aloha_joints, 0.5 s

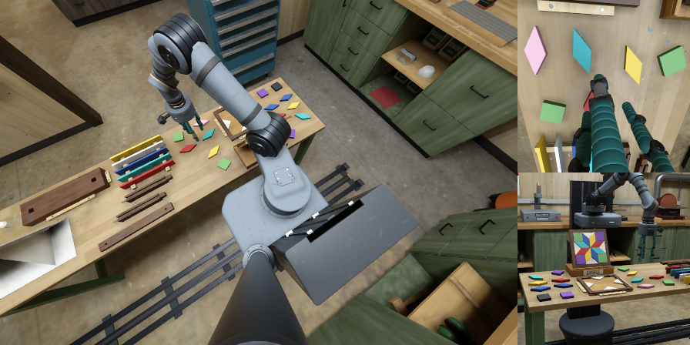R joints 12 -39 46 97 -11 44 60, 566 147 121, -1 -1 -100, -70 -72 1, 59. Torso joints 811. Base. Camera -12 139 839, 31 -19 -93, -52 -85 0
[0.211, -0.684, 0.809, 1.689, -0.200, 0.766, 1.044, 0.46, 0.811, 0.000, 0.000, 0.000]

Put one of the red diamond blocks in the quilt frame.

[0.078, -0.644, 1.076, 1.458, -0.180, 0.709, 0.928, 0.46, 0.811, 0.000, 0.000, 0.000]
